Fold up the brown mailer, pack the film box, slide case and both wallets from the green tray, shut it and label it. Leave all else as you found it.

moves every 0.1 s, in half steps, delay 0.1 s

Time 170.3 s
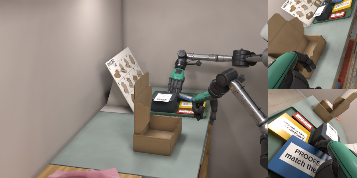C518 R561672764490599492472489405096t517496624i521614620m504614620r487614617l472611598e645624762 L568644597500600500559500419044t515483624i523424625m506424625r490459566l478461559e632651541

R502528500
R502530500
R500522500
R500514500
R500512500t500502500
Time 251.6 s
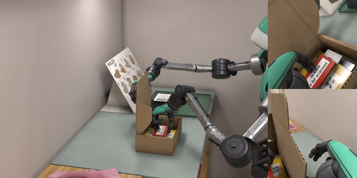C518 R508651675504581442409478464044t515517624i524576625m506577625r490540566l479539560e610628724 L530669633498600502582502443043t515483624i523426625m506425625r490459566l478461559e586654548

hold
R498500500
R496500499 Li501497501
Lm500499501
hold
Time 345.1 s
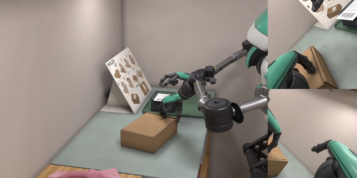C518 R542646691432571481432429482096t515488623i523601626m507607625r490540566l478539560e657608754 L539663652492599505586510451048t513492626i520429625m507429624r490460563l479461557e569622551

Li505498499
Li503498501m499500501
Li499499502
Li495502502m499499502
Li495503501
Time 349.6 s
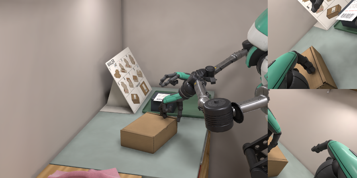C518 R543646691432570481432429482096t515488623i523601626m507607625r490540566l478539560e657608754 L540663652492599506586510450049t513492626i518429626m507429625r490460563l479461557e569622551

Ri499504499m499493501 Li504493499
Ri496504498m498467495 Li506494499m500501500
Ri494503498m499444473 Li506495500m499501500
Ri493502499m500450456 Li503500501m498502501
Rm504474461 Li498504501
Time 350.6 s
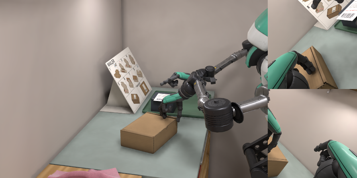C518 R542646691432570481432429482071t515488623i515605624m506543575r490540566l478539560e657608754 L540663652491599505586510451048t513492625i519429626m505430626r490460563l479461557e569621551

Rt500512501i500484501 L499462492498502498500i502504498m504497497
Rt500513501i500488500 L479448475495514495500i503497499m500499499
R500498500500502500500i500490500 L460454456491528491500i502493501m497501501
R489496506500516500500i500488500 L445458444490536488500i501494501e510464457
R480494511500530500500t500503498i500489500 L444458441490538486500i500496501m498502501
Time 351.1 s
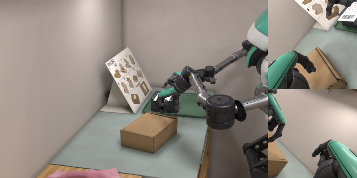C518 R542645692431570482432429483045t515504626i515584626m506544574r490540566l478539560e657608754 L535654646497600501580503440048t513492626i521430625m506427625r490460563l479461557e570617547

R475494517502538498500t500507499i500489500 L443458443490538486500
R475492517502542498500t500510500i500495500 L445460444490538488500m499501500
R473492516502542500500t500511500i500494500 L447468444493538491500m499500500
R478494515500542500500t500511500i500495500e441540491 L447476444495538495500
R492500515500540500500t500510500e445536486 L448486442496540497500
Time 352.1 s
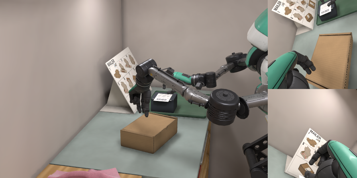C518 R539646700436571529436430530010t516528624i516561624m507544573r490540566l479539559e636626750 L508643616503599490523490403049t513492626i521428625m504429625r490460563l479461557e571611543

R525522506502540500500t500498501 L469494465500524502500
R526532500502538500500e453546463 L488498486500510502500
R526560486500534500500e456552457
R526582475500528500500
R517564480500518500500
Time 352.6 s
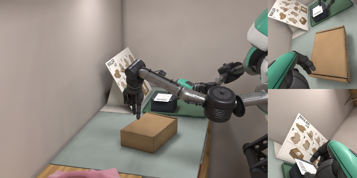C518 R547656700449571548448430549014t515526625i515567625m506544574r490540566l479539560e625638742 L503642610501600490509490401049t513492626i521428625m504429625r490460563l479461557e569611547

hold
hold
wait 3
L502500500
L502498500
L502498500
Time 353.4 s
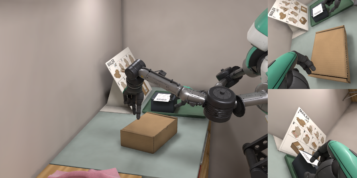C518 R548662699451571551451430552014t515526625i515567625m506544574r490540566l479539560e622644737 L503642610501600490509490401049t513492626i521428625m504429625r490460563l479461557e569611547

hold
hold
R478506525
R459510547
R459508545
R476502527
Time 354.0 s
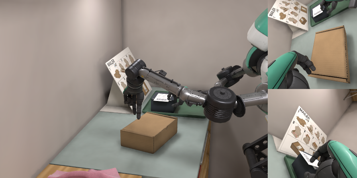C518 R544663703452571551451430552014t515526625i515567625m506544574r490540566l479539560e624643739 L503642610501600490509490401049t513492626i521428625m504429625r490460563l479461557e569611547

R486498516
R488496514
R486496514
R486498514
hold
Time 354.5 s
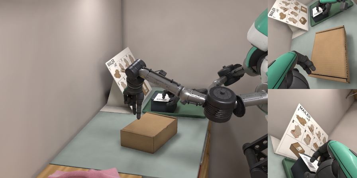C518 R539663708451571551451430552014t515526625i515567625m506544574r490540566l479539560e625641740 L503642610501600490509490401049t513492626i521428625m504429625r490460563l479461557e569611547

R497500504
hold
hold
Rt500507500i500496500
hold
Rt500506500i500495500
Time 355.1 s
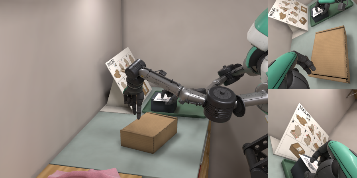C518 R538663709451571551451430552010t515529625i515565625m506544574r490540566l479539560e625641740 L503642611501600490509490401049t513492626i521428625m504429625r490460563l479461557e569611547

Rt500505500i500495500
Rt499505500i500495500
Rt499505500i500495500
Rt500505500i501495500
Rt500505500i500495500
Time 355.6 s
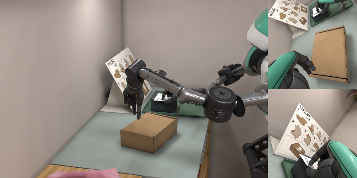C518 R538663709451571551451430552000t515538625i516557626m506544574r490540566l479539560e625641740 L503642611501600490509490401049t513492626i521428625m504429625r490460563l479461557e569611547

Rt500505500i500495500
Rt500503499i500498499
Rt501506497i501494497m500500498r500500498l500500498
Rm500500497r500500497
Rt501506498i501493498m500500497r500500497l501500497
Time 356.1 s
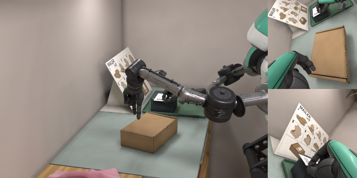C518 R538663709451571551451430552000t515541624i516555625m506544573r490540565l479539559e625641740 L503642611501600490509490401049t513492626i521428625m504429625r490460563l479461557e569611547

Rm500500497r500500497
Rm500500497r500500497l501500498
Rm500500497l500500498
Rm500500497r500501498
Rl500501499
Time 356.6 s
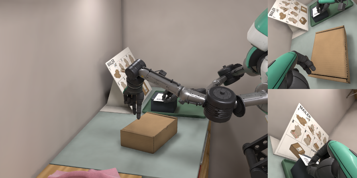C518 R538663709451571551451430552000t515542624i516555626m506544568r490540561l479539555e625641740 L503642611501600490509490401049t513492626i521428625m504429625r490460563l479461557e569611547

Rl500501499
R502500498r499501499
hold
hold
hold
R502480502
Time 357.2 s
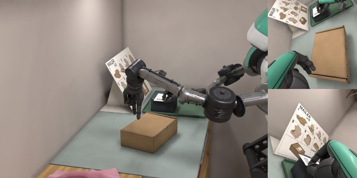C518 R538663709451571551451430552000t515542624i516555626m506544567r490541559l479540554e625641740 L503642611501600490509490401049t513492626i521428625m504429625r490460563l479461557e569611547

R503460507
R504444513
R507440519e507468519
R509438523e511462522
R508438525502500500500
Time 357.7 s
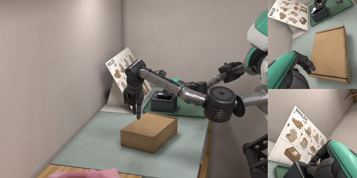C518 R539654712451571551451430552000t515542624i516554625m506544567r490541559l478540554e626637743 L503642611501600490509490401049t513492626i521428625m504429625r490460563l479461557e569611547

R505446519
R504456513
R503462508
R501460506
R501454504
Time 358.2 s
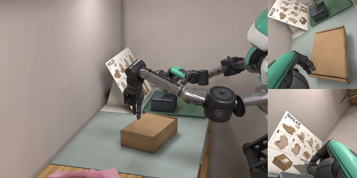C518 R540641716451571551451429551000t515542624i516554625m506544567r490541559l478540554e628630746 L503642611501600490509490401049t513492626i521428625m504429625r490460563l479461557e569610547

R502448502
R502464500
R500484500
hold
hold
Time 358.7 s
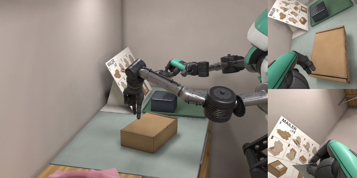C518 R540632717451571551451429551000t515542624i516554625m506544567r490542559l478540554e627628747 L503642611501600490509490401049t513492626i521428625m504429625r490460563l479461557e569610547

R490500474500486500500 L498500502500504500500t502505499i503497500m502495500r500500503l500500502
R481500449500470500500 L495502505500506500500t502499499
R477500434500462500500e498496502 L493504507500506500500t502493499
R477498436500462500500e500494502 L493504507500506500500t501489499m501499500
R475498436500462500500e498496502 L493504507500506500500t500496500i500502500m500502500
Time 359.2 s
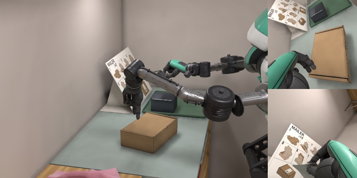C518 R537632708444571543443429542000t515542624i516554625m506544567r490541559l478540554e627628747 L502642611501599490506490401052t515491625i523425625m506424625r490460566l479461559e569610549

R475498436498460500500 L493502507500506500500t501487499i499507499m500508499r500500498l500499498
R475500436498460500500 L495506507500506500500t500498500i500501500m500501500r500500499l501500500
R475500436500462502500 L495504507500506500500t500499500i500497500m500497500r500500501
R475500436500462502500 L493504507500506500500r500500501l500500501
R477500434498460500500 L493504507500506500500
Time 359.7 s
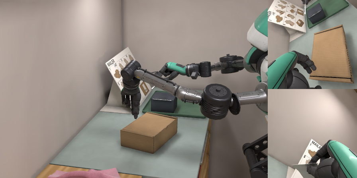C518 R530632691433571522432429522000t515542624i516554625m506544567r490542559l478540554e626628746 L500644613501599490500490401040t515481624i523427625m506426625r490460566l479461559e567610553

R482498427498460500500 L493504507500506500500
R491500420500462500500e485500494 L493504507500506500500
R496500415500462500500e481500491 L493504507500506502500
R498500415498460500500e480502487 L493504505500506502500
R496500415498460502500e478506487 L495504507500506500500
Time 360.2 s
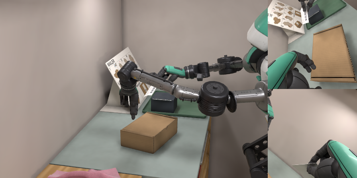C518 R526632669430571497429430496000t515542624i516554625m506544567r490542559l478540554e621629744 L498645615500599490495490401043t515482624i523425625m506424625r490460566l478461559e566609559

R496502413500462502500 L495504507500506500500
R496500415500462500500
R496500415500462500500
R496500413498460500500 L500498498500500500500
R496504417498464500500
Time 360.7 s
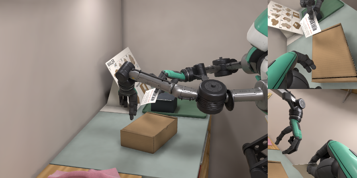C518 R525632649434571476433430475000t515542624i516554625m506544567r490542559l478540554e615630740 L497646616499599490491490401043t515482624i523425625m506424625r490460566l478461559e566609562

R497518447500476500500e480502485
R499538480e499512494
R500548500e512522498
R502546502e512526498
R502528500
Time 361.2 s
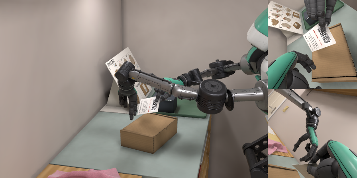C518 R525639637439571465438430464000t515542624i516554625m506544567r490542559l478540554e611633736 L497646616499599490491490401043t515482624i523425625m506424625r490460566l478461559e566609562

L500500500
hold
R500500500
R498502500
R488508498500496500500 L501502504
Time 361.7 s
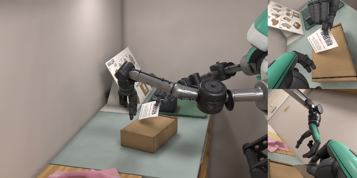C518 R525643637439571465439430464000t515542624i516554625m506544567r490542559l478540554e612635736 L497645616499599490491490401043t515482624i523425625m506424625r490460566l478461559e565609562

R480516495500492500500 L503506507
R492522501 L505508509
R511524508 L505506507
R521524511 L507506507
R521524511 L507506509
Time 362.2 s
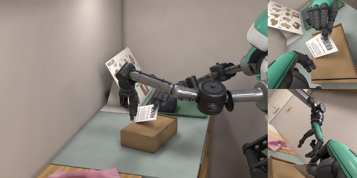C518 R523647637440571463440430462000t515542624i516554625m506544567r490542559l478540554e613637736 L498647618499599490491490401043t515482624i523425625m506424625r490460566l478461559e565610562

R519524511 L507508509
R519526509 L505508509
R517528508 L505506507
R517532508 L505504507
R513532508 L503502505
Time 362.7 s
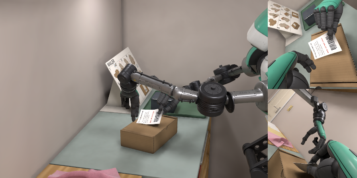C518 R528654640440571463440430462000t515542624i516554625m506544567r490542559l478540554e619640737 L499649620500599490491490401043t515482624i523425625m506424625r490460566l478461559e566611562

R509530505
R504518503 L500500500
hold
hold
hold
